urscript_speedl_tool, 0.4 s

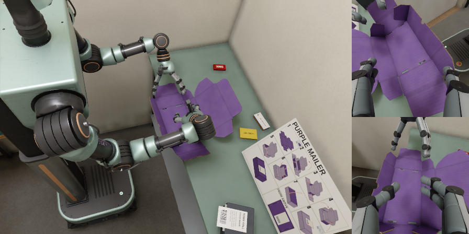R 132 985 598, -21 70 68, 89 -15 43, 40, tips 0 -30 146, 12 28 146, -12 28 146. L 66 1036 738, 21 75 -62, -92 37 14, 126, tips 0 75 146, 12 -74 147, -12 -74 147. Base. Camera 1136, 8 86 50, 100 -10 0

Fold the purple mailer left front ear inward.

speedl(in_tool([0.000, 0.000, 0.000, 0.00, 0.00, 0.00]), a=5) # right
rq_move(173) # right
set_thumb([0.000, 0.000, 0.000]) # right
set_index([0.000, 0.000, 0.000]) # right
set_middle([0.000, 0.000, 0.000]) # right
speedl(in_tool([0.042, 0.017, -0.003, 0.10, 0.30, -0.67]), a=5) # left
rq_move(0) # left
set_thumb([0.000, 0.000, 0.000]) # left
set_index([0.000, 0.000, 0.000]) # left
set_middle([0.000, 0.000, 0.000]) # left
set_base([0.000, 0.000, 0.000])
